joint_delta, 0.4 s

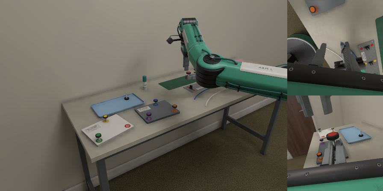R joints 65 -3 -65 47 -37 36 -89, 750 244 147, 17 99 -1, 99 -17 0, 5. L joints 92 34 -74 66 85 -106 -91, 731 283 224, -1 -1 -100, 83 -55 0, 41. Torso joints 560. Camera -41 1001 590, 77 -45 -46, -52 -85 -3

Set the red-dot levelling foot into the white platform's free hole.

R500500499502500499501499 L468450500466472532712500
